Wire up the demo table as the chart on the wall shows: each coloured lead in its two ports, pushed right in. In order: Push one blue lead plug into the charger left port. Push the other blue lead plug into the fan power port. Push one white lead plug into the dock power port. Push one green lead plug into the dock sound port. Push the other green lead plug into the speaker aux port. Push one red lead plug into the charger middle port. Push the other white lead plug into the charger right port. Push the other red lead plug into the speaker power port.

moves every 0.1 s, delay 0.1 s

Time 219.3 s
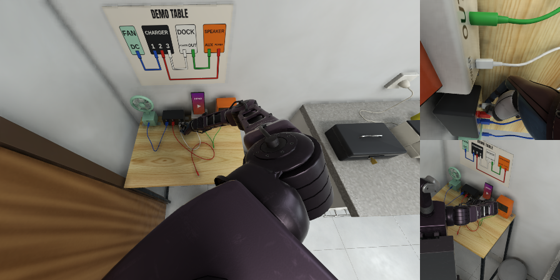C560 R458667375418510556495596474000t508537603i513548606m506537553r492537547l481535543e533593329 E458560

R498495507t509523488
hold
Rt509521489
hold
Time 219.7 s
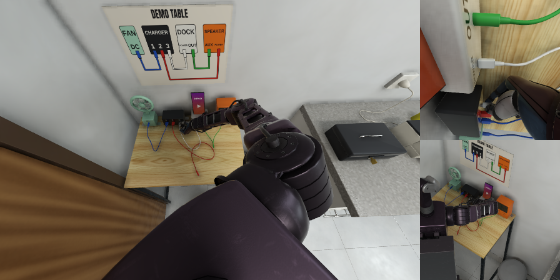C560 R458667376418511556495596474000t508538602i513549606m506537553r492537547l481535543e532592330 E458560

hold
R497496507t510523488i507466481
R497496508t510523487i507466480
R497496508t511523487
R497495508
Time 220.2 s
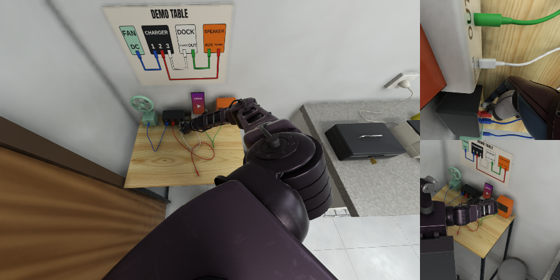C560 R458667376418511555495596474000t507539602i513550606m506537553r492537547l481535543e532591330 E458560

R496495508t511522488
hold
hold
hold
